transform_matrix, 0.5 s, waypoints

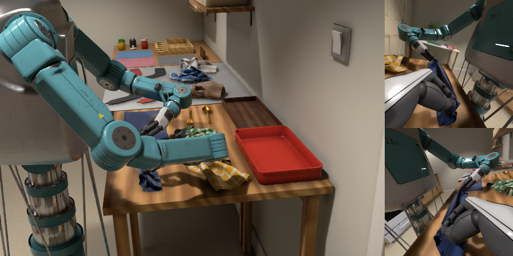R 304 -150 52, -85 0 -53, 0 100 0, 0, tips 16 40 122, 17 54 124, 7 45 63. L 302 107 52, -85 -1 -53, -1 100 0, 0, tips 12 -39 125, 16 -52 126, 6 -45 63. Base. Camera 240 -1253 603, 17 92 -37, 98 -19 -3
right matrix: -0.526 -0.004 -0.850 0.304 0.000 1.000 -0.005 -0.150 0.850 -0.003 -0.526 0.052; gripper: 0.000; thumb: 0.016 0.040 0.122; index: 0.017 0.054 0.124; middle: 0.007 0.045 0.063
left matrix: -0.529 -0.008 -0.849 0.302 -0.005 1.000 -0.007 0.107 0.849 0.000 -0.529 0.052; gripper: 0.000; thumb: 0.012 -0.039 0.125; index: 0.016 -0.052 0.126; middle: 0.006 -0.045 0.063
base: 0.000 0.000 0.000

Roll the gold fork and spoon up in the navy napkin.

right matrix: -0.382 -0.010 -0.924 0.317 -0.007 1.000 -0.008 -0.151 0.924 0.003 -0.382 0.055; thumb: 0.017 0.052 0.117; index: 0.019 0.040 0.118
left matrix: -0.386 -0.004 -0.923 0.315 0.000 1.000 -0.005 0.108 0.923 -0.002 -0.386 0.055; thumb: 0.017 -0.062 0.116; index: 0.020 -0.029 0.116
